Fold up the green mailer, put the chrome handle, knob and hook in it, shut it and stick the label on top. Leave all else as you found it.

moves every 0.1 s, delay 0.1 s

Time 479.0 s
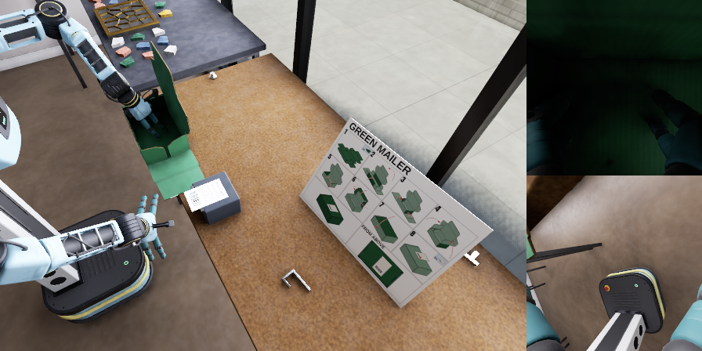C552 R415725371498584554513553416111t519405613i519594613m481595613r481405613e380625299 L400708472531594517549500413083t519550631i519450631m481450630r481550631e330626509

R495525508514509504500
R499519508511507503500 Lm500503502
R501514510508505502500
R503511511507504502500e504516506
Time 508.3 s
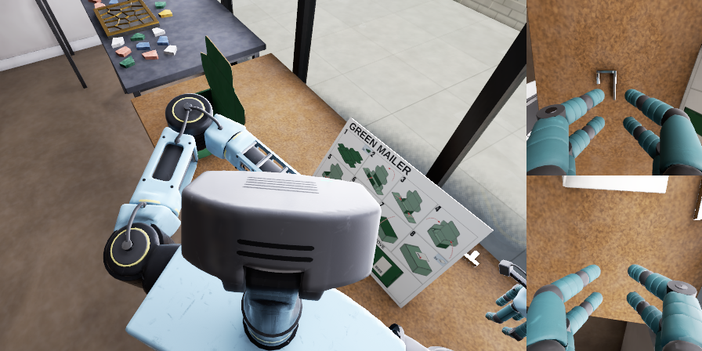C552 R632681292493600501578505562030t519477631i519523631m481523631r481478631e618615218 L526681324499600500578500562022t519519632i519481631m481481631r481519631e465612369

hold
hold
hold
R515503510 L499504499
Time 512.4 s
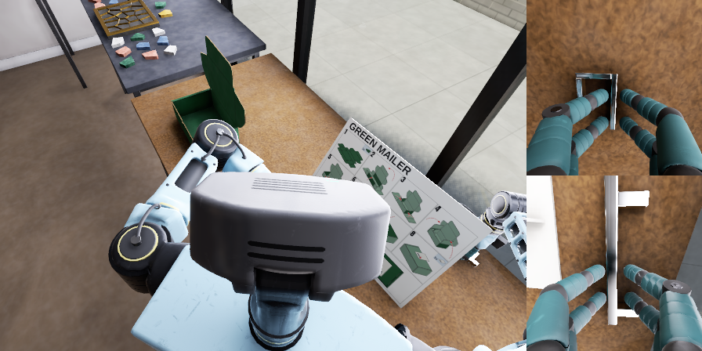C552 R641710345493600501578504562018t519483631i519518631m481520631r481483631e625644270 L529710321500600500577500563011t519513632i519486631m481486631r481514631e474628367

Rt499500500i500495500m500495500r500506500 Lt500494500i500505500m500505500r500495500
Rt500499500i500495500m500495500r500506500 Lt500499499i500503500m500506500r500495500
Ri500495500m500495500r500501500 Lt500497499i500503499m500502499r500498500
Rt500504499i500495498m500496499r500506498 Lt500491495i500513494m500512494r500489494
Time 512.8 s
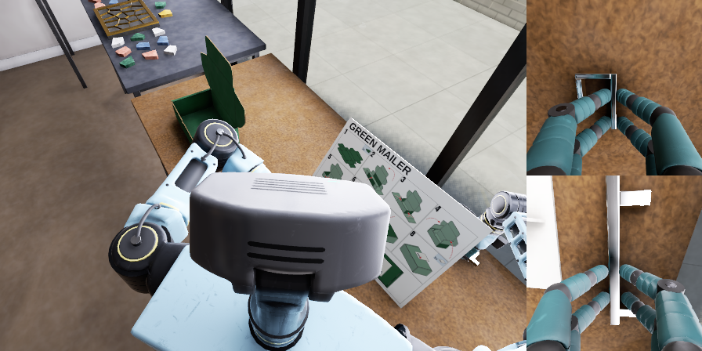C552 R641710344493600501578504562011t518485631i519513631m481516631r481487632e625644270 L529710321500600500577500563003t519509632i519490632m481490632r481509632e474628367

Rt500511496i500485493m500487494r500516492 Lt500484492i500522488m500520488r500479488
Rt500517492i500476486m500478488r500526486 Lt500481490i500527484m500526484r500474484
Rt500517492i500474485m500476487r500527484
Rm500477488r500526485 Lm500525485
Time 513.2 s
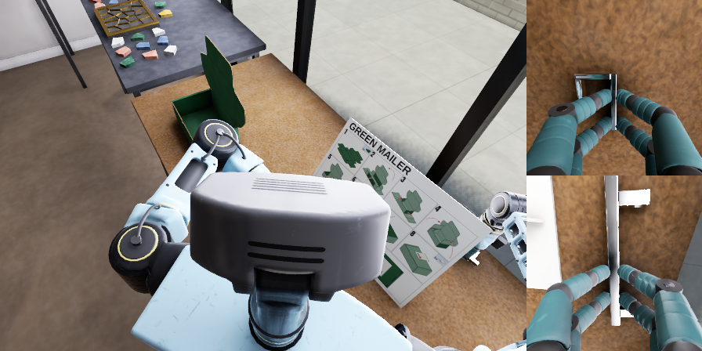C552 R641710344493600501578505562006t518489630i519511631m481512630r481489631e625644270 L528710321500600500577500564000t519507631i519491631m481492631r481508631e474628367

Rt500515493
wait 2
R498492499 L499489499
R498485499 L499478499
R499478499 L500469499
R499477499 L500468499
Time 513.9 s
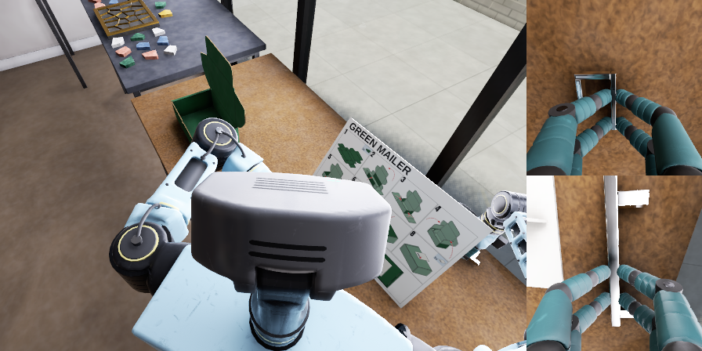C552 R641708344493600501578505562006t518489630i519511631m481512630r481490631e625643270 L528707321500600500577500564000t519507631i519491631m481492631r481508631e473626367

R499483499 L499478500e497486501
hold
R499496500
L499499500
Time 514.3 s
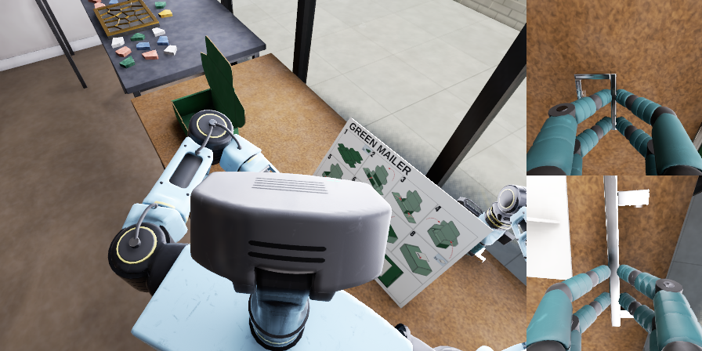C552 R641703344493600501578505562006t518489630i519511631m481512630r481490631e626642269 L529699321500600500577500564000t519507631i519491631m481492631r481508631e472622367

hold
L499499499
hold
R498498499
R498497499
hold
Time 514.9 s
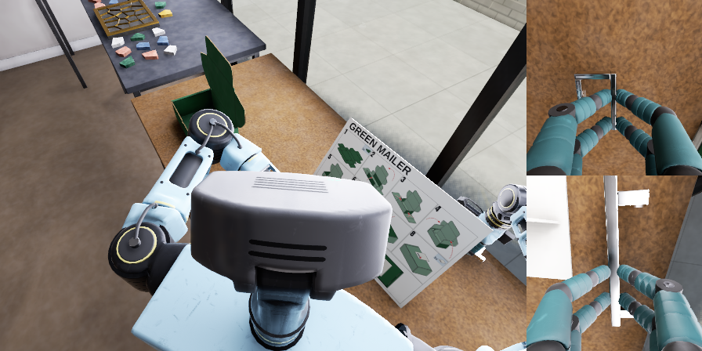C552 R641703344493600501578505562006t518489630i519511631m481512630r481490631e626641270 L529699321500600500577500564000t519507631i519491631m481492631r481508631e473621367

hold
hold
R508493486 L499498500
R517488472 L499496500
R525485459 L499495499
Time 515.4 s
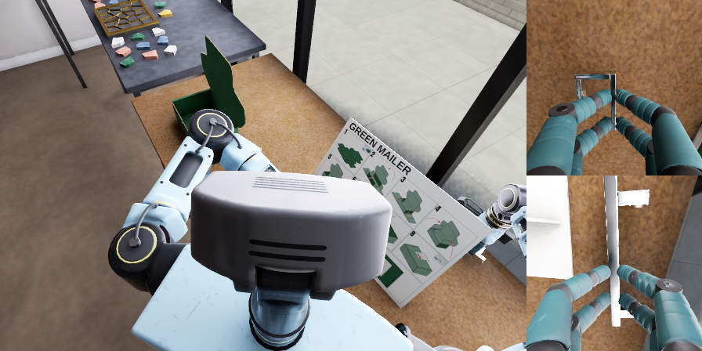C552 R641702344493600501578505562006t518489630i519511631m481512630r481490631e626641269 L529699321500600500577500564000t519507631i519491631m481492631r481508631e473621367

R528486454 L498494498
R530488451 L498495499
R531489449 L498495500
R530491447499500501500 L499495500
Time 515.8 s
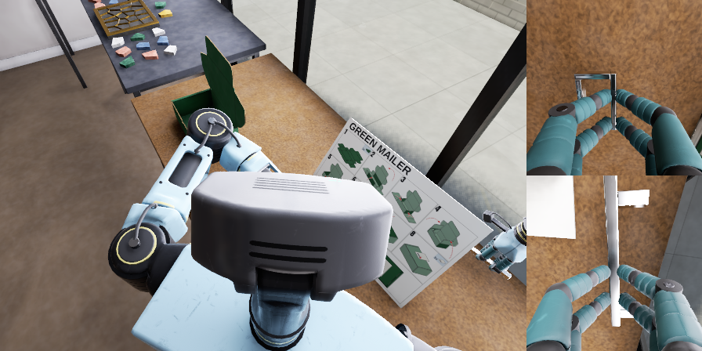C552 R651698329493600502578505562006t518489630i519511631m481512630r481490631e629637256 L529697320500600500577500564000t519507631i519491631m481492631r481508631e472621367

R525491445 L499495499
R509491445 L499495499
R490490446 L499495499
R471490450 L498494500
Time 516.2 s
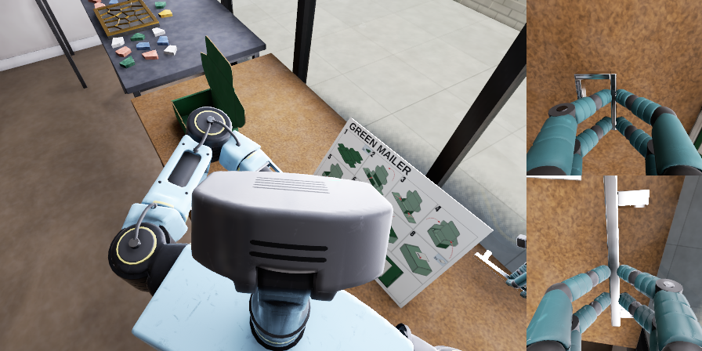C552 R660695311492600501578505562006t518489630i519511631m481512630r481490631e629631242 L529696321500600500577500564000t519507631i519491631m481492631r481508631e472620367

R458491455 L498494500
R451492459e483468458 L498495500
R449492461 L498495500
R449493461500500501500 L499495500
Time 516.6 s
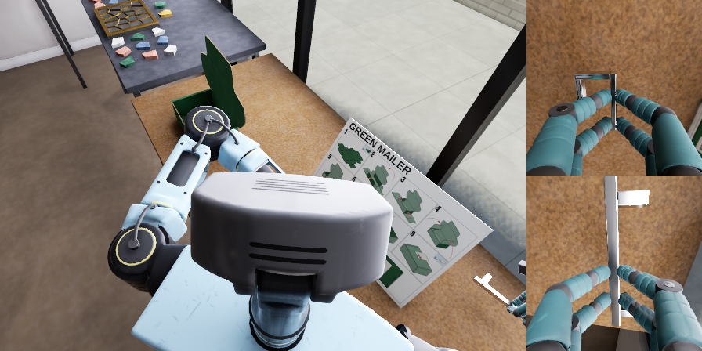C552 R649693295493600501578505562006t518489630i519511631m481512630r481490631e624619225 L529694321500600500577500564000t519507631i519491631m481492631r481508631e471619368

R451493463 L499495499
R464495474 L499496499
Lt500483492i500527484
hold
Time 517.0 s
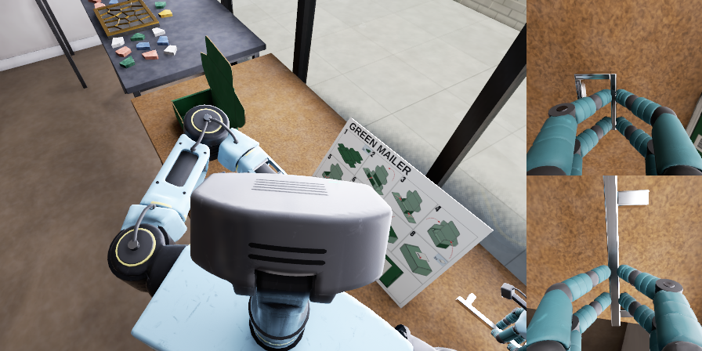C552 R633691283494600501578504562006t518489630i519511631m481512630r481490631e616609213 L529693320500600500577500564000t519507631i519491631m481492631r481508631e471618368

R498499500
hold
hold
hold
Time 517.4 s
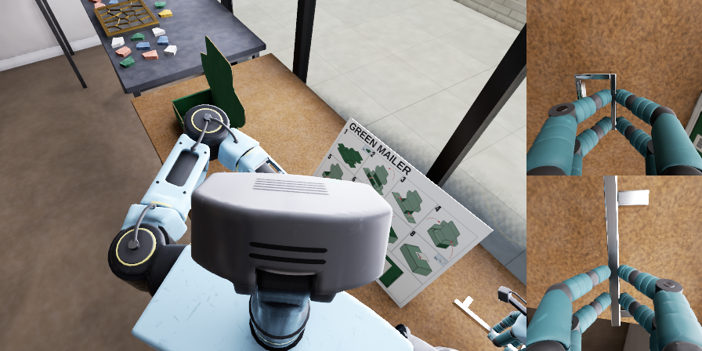C552 R632691282493600501578505562006t518489630i519511631m481512630r481490631e615609213 L529692321500600500577500564000t519507631i519491631m481492631r481508631e471618368

hold
L498500500
hold
Rm500478488r500525486
L498499499
hold
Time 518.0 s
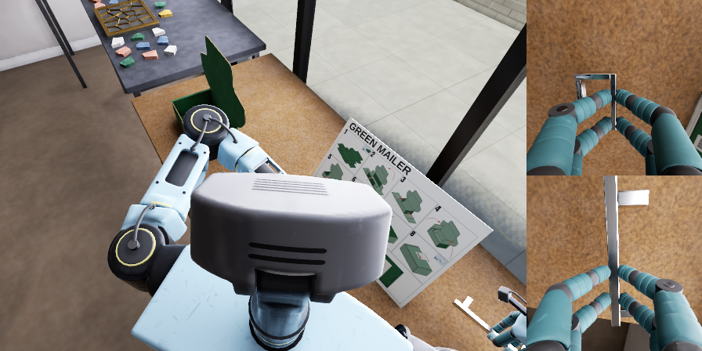C552 R632691282492600501578506562006t518489630i519511631m481512630r481490631e615609213 L528693321500600500577500564000t519507631i519491631m481492631r481508631e471618368

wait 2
R498497499 L499498500
R498491499e500494500 L499492500e501491500
R498482499e500485500 L499483500e501482500
R499472500e500477500 L499473499e501474500
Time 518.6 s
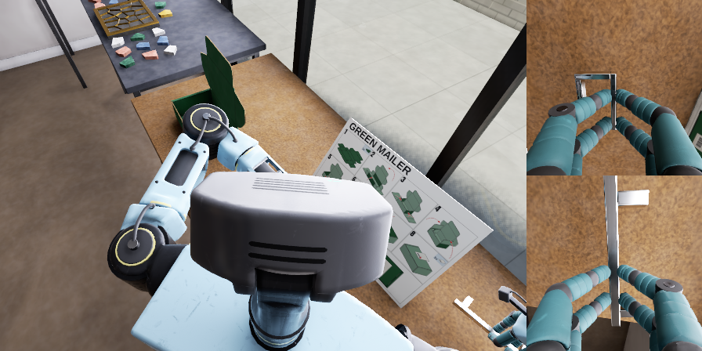C552 R631689282493600501578505562006t518489630i519511631m481512630r481490631e615608213 L528691321500600500577500564000t519507631i519491631m481492631r481508631e471618368

R499468500e500474500 L498468499e500471500
R499466500e500473500 L498467499e500470500
R499469499e500472500 L498470500e500471500
R499469499e500471500 L499471500e501471500
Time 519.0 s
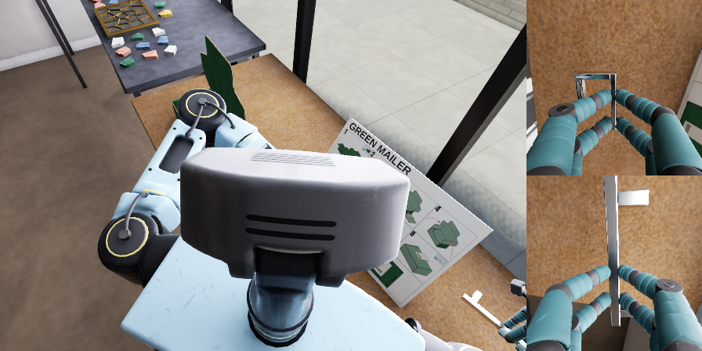C552 R632679282492600501578505562006t518489630i519511631m481512630r481490631e615600212 L528681320500600500577500564000t519507631i519491631m481492631r481508631e471608368

R499471499e501471501 L499472500e501472500
R499474500e502472502 L499475499e502473500
R498482500e502479503 L499483499e502480500
hold
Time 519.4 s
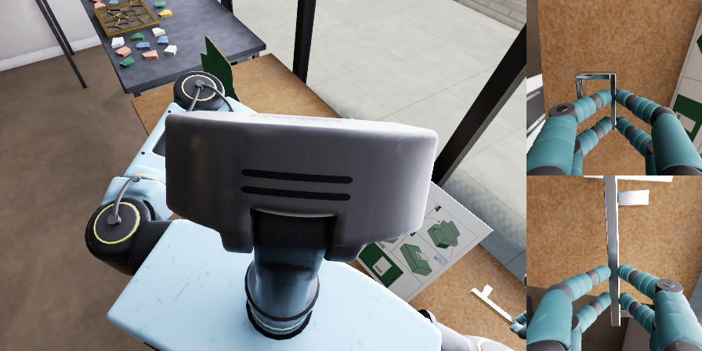C552 R632670282493600501578505562006t518489630i519511631m481512630r481490631e615590212 L528672321500600500577500564000t519507631i519491631m481492631r481508631e471599368

Ri500474484
hold
R499498499
hold
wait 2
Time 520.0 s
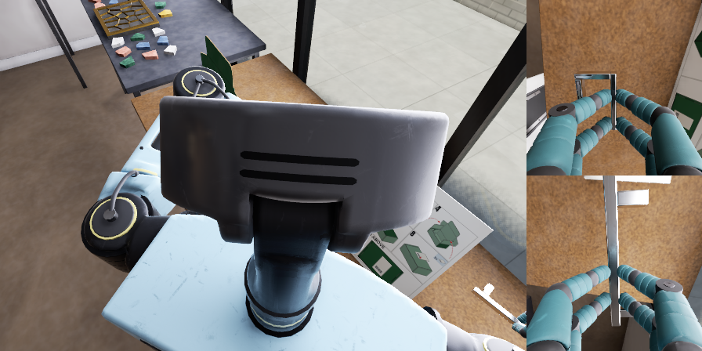C552 R632669282493600501578505562005t518489630i519511631m481512630r481490631e615587213 L528671320500600500577500564000t519507631i519491631m481492631r481508631e471596367

Lt500484492i500527483m500524486r500474484 B500504498
B501510495
B502517493
B502522491
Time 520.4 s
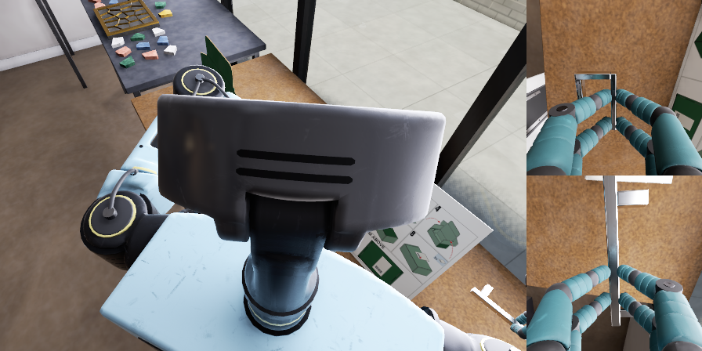C552 R630669282492600501579506561005t518489630i519511631m481512630r481490631e613587213 L527671321500600500578500563000t519507631i519491631m481492631r481508631e470596369

B502527488
B502532486
L499499499 B503537484
B504541481
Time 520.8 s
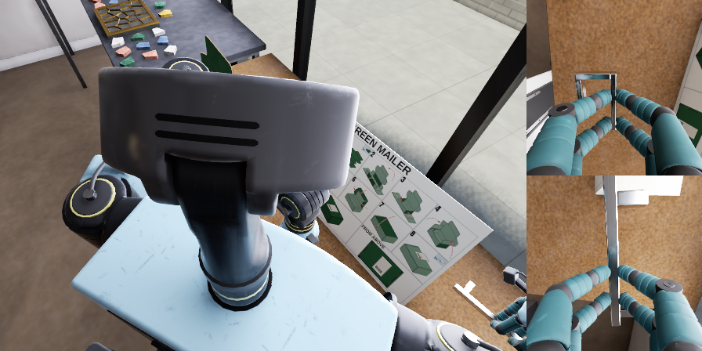C552 R620669283492600501581506559005t518489630i519511631m481512630r481490631e602587215 L518671326500600500580500560000t519507631i519491631m481492631r481508631e464596375

B505546479
B505551477
B505555476
B505559474
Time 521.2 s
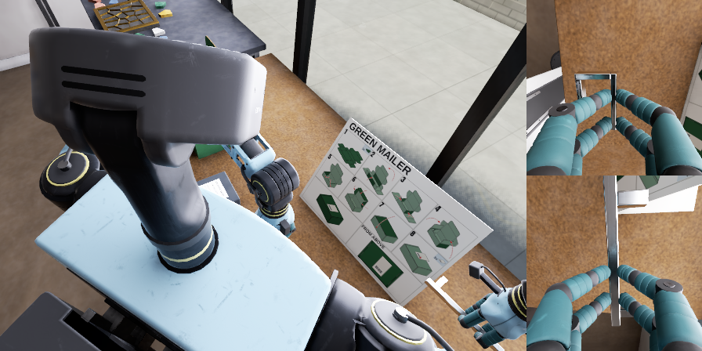C552 R604669286493600501584506553005t518489630i519511631m481512630r481490631e583587218 L505671335500600500584500555000t519507631i519491631m481492631r481508631e454596386

B506562473
B507565471
B507568469
B507571468
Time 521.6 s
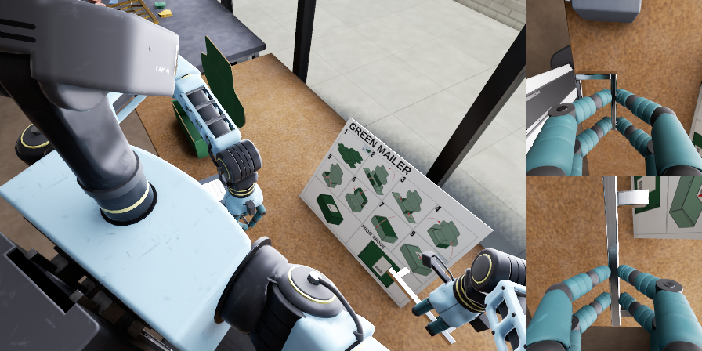C552 R583669291493600502588505546005t518489630i519511631m481512630r481490631e557587225 L488670348500600500588500548000t519507631i519491631m481492631r481508631e442596403

B507573468
B507574467
B508575466
B508576466
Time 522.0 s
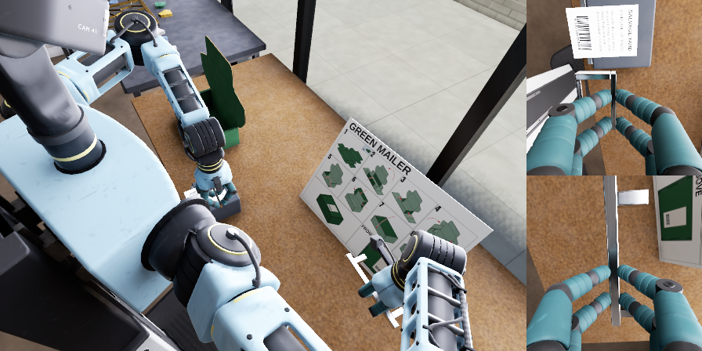C552 R558669299493600503593505538005t518489630i519511631m481512630r481490631e527587235 L470671365500600500592500539000t519507631i519491631m481492631r481508631e430596423

B508577466
B508577466
B508577466
B508576466
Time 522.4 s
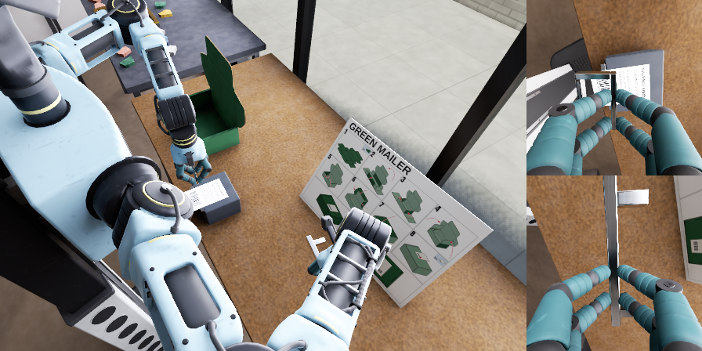C552 R534669310493600503596505528005t518489630i519511631m481512630r481490631e497587249 L453671384500600500595500530000t519507631i519491631m481492631r481508631e419596446

Rr499524487 B508575466
B508574467
B507572468
B507569469
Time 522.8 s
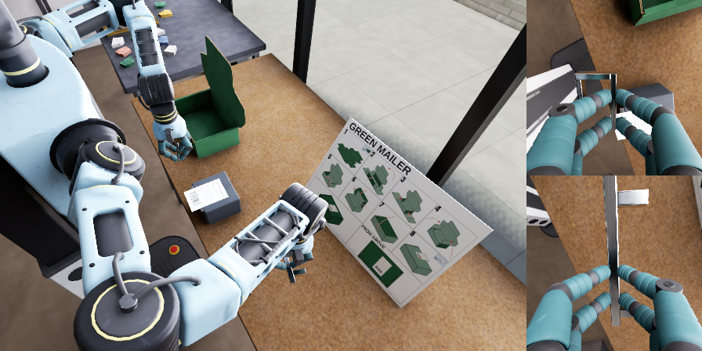C552 R512669322494600504598505519005t518489630i519511631m481512630r481490631e469587266 L438671404500600500598500520000t519507631i519491631m481492631r481508630e410596470

B507566470
B506564472
B505561473
B505557475
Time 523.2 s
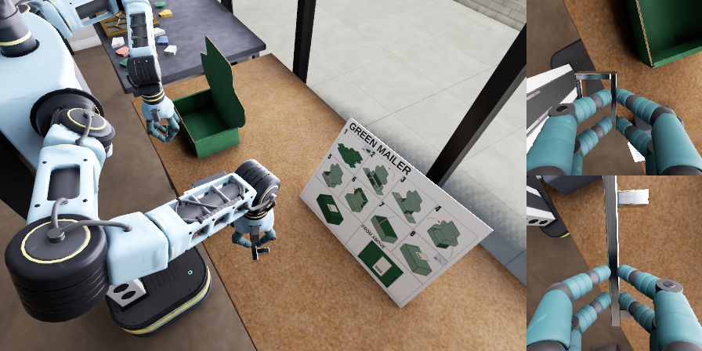C552 R493669335494600505599505510005t518489630i519511631m481512630r481490631e445587283 L427671423500600500599500512000t519507631i519491631m481492631r481508630e405596491

B505553476
B505548478
B504544480
B504539483
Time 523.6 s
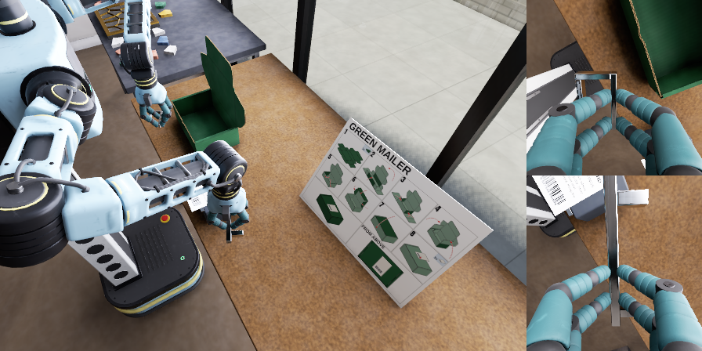C552 R479668347494600505600505503005t518489630i519511631m481512630r481490631e427587299 L419671439500600500600500505000t519507631i519491631m481492631r481508630e401596509

B503535485
B502529487
B502524489
B502519492
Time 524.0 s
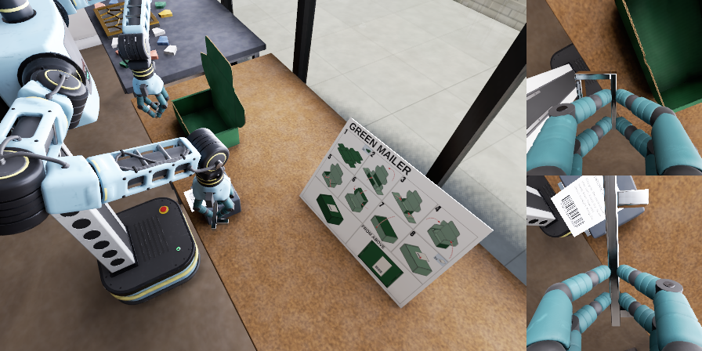C552 R471669354495600505600505499005t518489630i519511631m481512630r481490631e416587309 L415671449500600500600500501000t519507631i519491631m481492631r481508630e400596520

B501513494
B500507497
hold
hold
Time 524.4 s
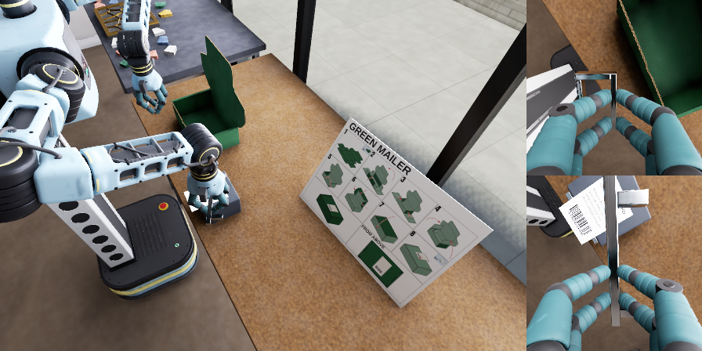C552 R468669357495600505600505498005t518489630i519511631m481512630r481490631e411587314 L413671453500600500600500500000t519507631i519491631m481492631r481508630e399596525

hold
hold
hold
R493501525
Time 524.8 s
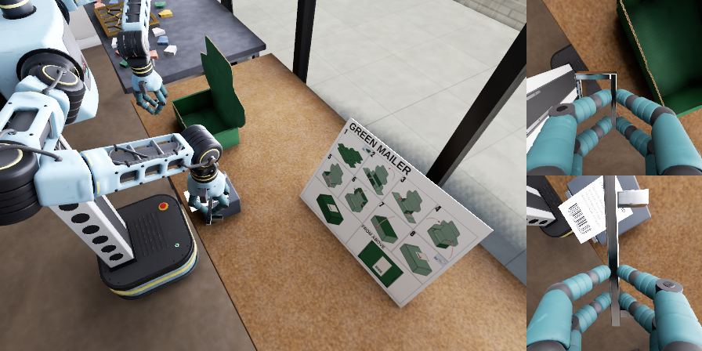C552 R468669357495600505600506498005t518489630i519511631m481512630r481490631e411587314 L414671452500600500600500499000t519507631i519491631m481492631r481508630e399596525

R489505549
R485507568500498500500
R484507573500495499500
R484507574501492499500
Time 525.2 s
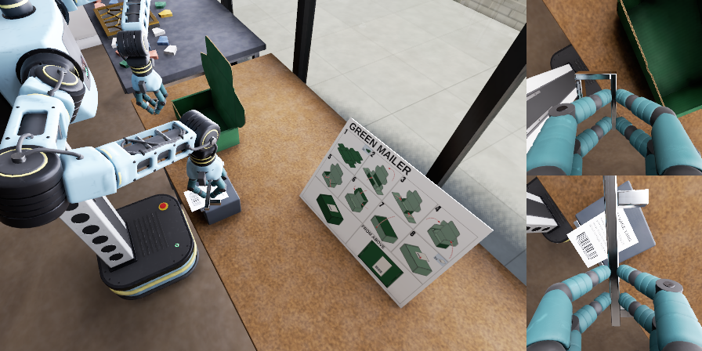C552 R465671372494600505600506499005t518489630i519511631m481512630r481490631e418591315 L413671452500600500600500500000t519507631i519491631m481492631r481508630e399596525

R483507574501491498500
R483508574501489498500
R483508574501488498500
R483508574501487498500e546549550
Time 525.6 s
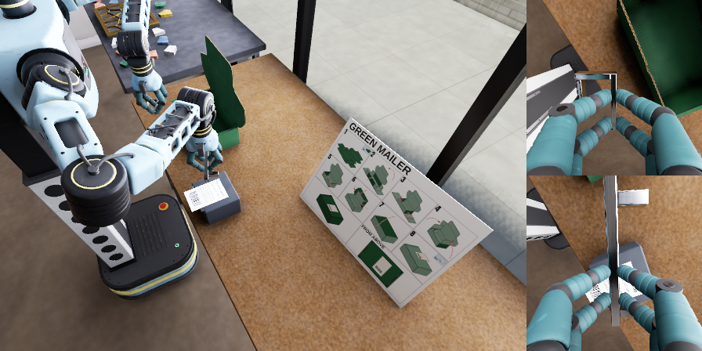C552 R460674397496600504599504510005t518489630i519511631m481512630r481490631e434606323 L413671452500600500600500500000t519507631i519491631m481492631r481508630e399596525

R483507574502487498500e542542558
R483507574502486497500
R483507574502486497500
R483507574501486497500
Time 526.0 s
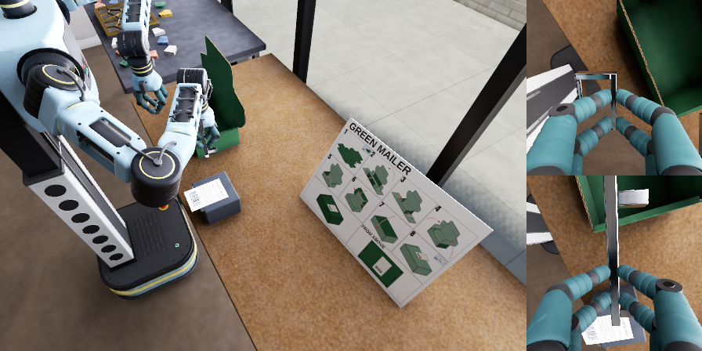C552 R455677422497600504597502526005t518489630i519511631m481512630r481490631e449621341 L413671452500600500600500500000t519507631i519491631m481492631r481508630e399596525

R483507574501487498500
R483508573502488498500
R485510571502489498500
R491521561502491498500
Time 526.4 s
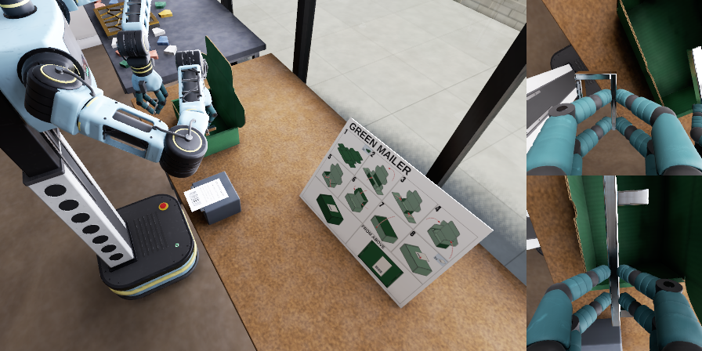C552 R450680448498600504592500540005t518489630i519511631m481512630r481490631e457631366 L413671453500600500600500500000t519507631i519491631m481492631r481508630e400596525

R499534548502493499500e495511545
R507548531e492512528
R512554518
R512551508
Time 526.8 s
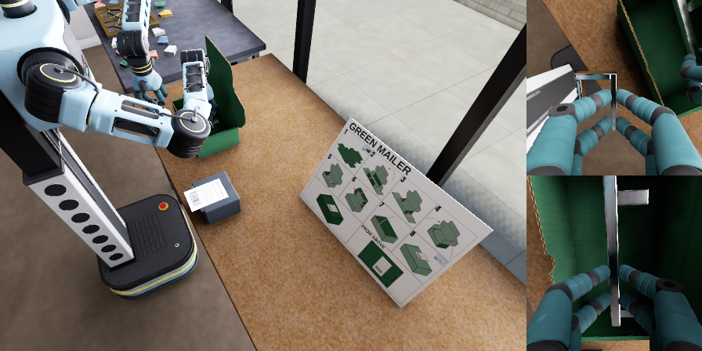C552 R450692464499600504589499546005t518489630i519510631m481512630r481490631e455635384 L413670453500600500600500500000t519507631i519491631m481492631r481508630e400596525

R510542503
R506532500501499499500
R503523499
R501514498
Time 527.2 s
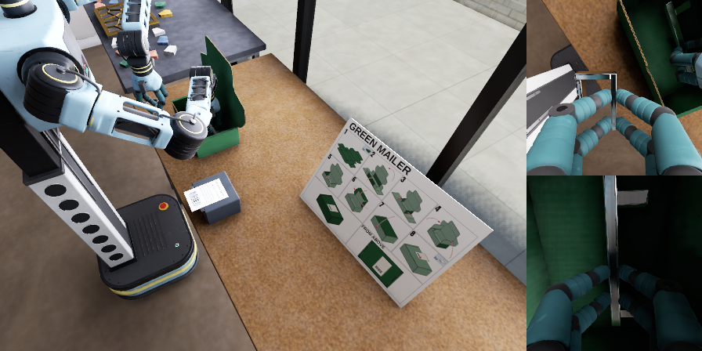C552 R453706466499600505588499547005t518489630i519511631m481512630r481490631e452640387 L413671453500600500600500500000t519507631i519491631m481492631r481508630e400596525

hold
R500501499
hold
hold
hold
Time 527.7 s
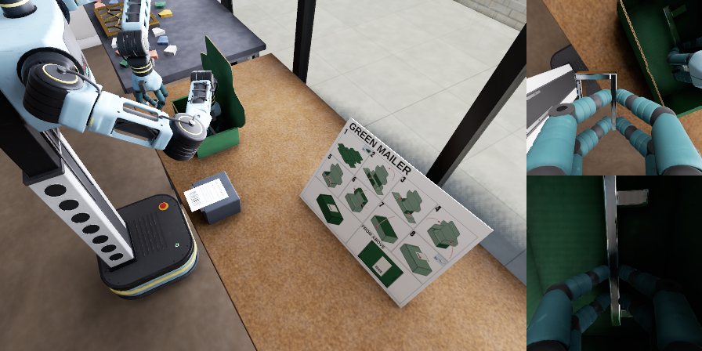C552 R454709465499600505588498547005t518488630i519510630m481512630r481490631e452641387 L413671453500600500600500500000t519507631i519491631m481492631r481508630e399596525

hold
R499500499
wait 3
R500500498500501500500t500508496i500486493m500488495r500513494
Rt500499500i500499500m500499500r500499500
R500500497t500498500i500502500m500502500r500498500
R500500498t500496500i500504500m500504500r500496500
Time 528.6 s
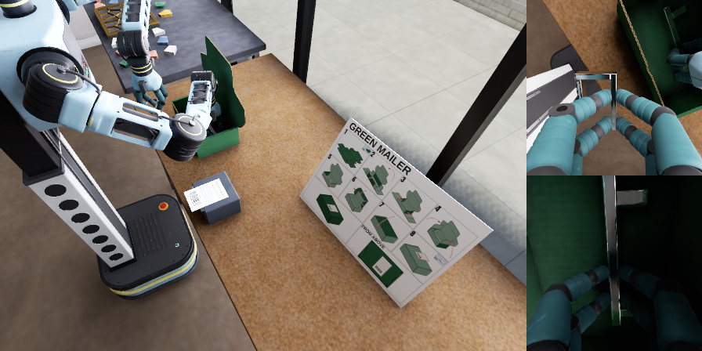C552 R454709465499600505588498547008t518487630i519512631m481513630r481489631e452641387 L413671453500600500600500500000t519507631i519491631m481492631r481508630e399596525

Rt500493500i500508499m500506499r500491500
Ri500508499m500508500r500489500
Rt500496501i500506500m500504501r500489501
Ri500502501r500491501
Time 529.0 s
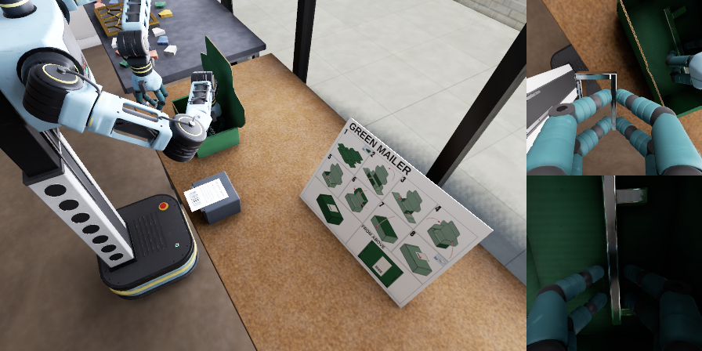C552 R454709465499600505588498547022t518481630i519519630m481520630r481482630e452641387 L413671453500600500600500500000t519507631i519491631m481492631r481508630e400596525

hold
Rr500495501 Lm500524487r500474483
R498492500
R498478499
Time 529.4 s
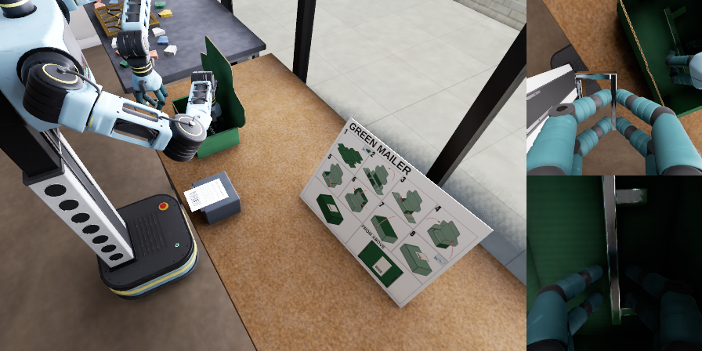C552 R454709465499600505588498547024t518480631i519520631m481520631r481477631e452641387 L413671453500600500600500500000t519507631i519491631m481492631r481507630e400596525

R495462498r500501501
R490451495r500504500e511484493
R487446491
R486444487499500501500
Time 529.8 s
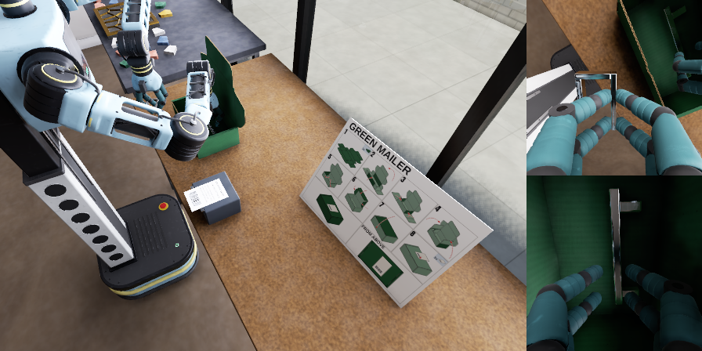C552 R452697464500600506588498547024t518480631i519520631m481520631r481477631e454638385 L413671453500600500600500500000t519507631i519491631m481491631r481507630e399596525

R494447478
R507452466498501501500
R520459456
R528464449
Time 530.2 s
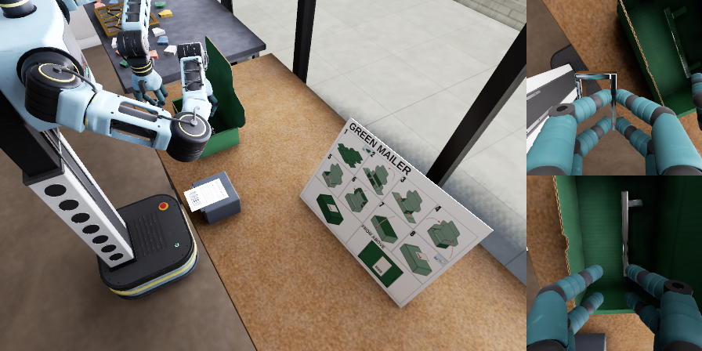C552 R451679456499600505589498546024t518480631i519520631m481520631r481479631e457632379 L413671453500600500600500500000t519507631i519491631m481491631r481507630e399596525

R531466447498500501500
R532467446497500501500 Lt500485492i500528482m500524486
R532467446497501501500e496475455 L511503501
R532468446497501501500e493475457 L531510502500498500500
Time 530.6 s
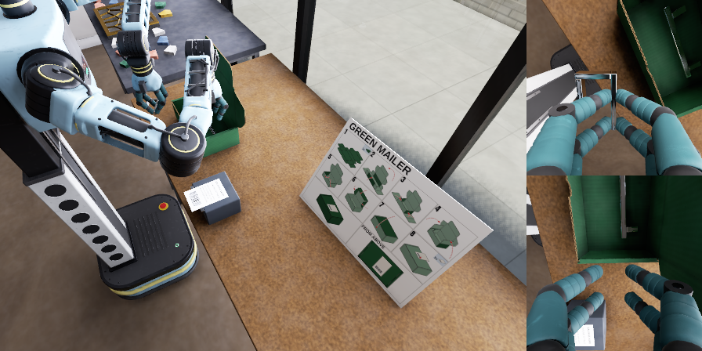C552 R462668438498600504589499546024t518480631i519520631m481520631r481479631e458625362 L413671452500600500600500499000t519507631i519491631m481491631r481507630e399596525

R536469449e492475463 L551516503500494500500
R542470454497501501500 L562519504500489500500
R550474467 L565520505500484499500
R557481485498501500500 L564522505500481499500
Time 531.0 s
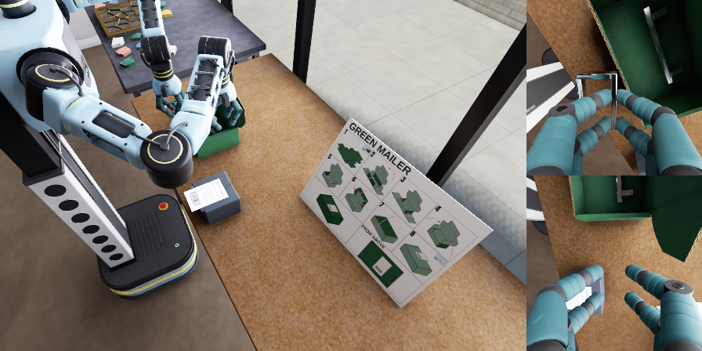C552 R474658421497600502589501545024t518480631i519520631m481520631r481479631e455617349 L430676453499600500600501507000t519507631i519491631m481491631r481507630e402599522

R561488504498501500500 L554529505500479498500
R563494518 L539540504500478498500
R558495531498501499500 L522550503501478498500
R547494542498500499500 L510556502501480499500
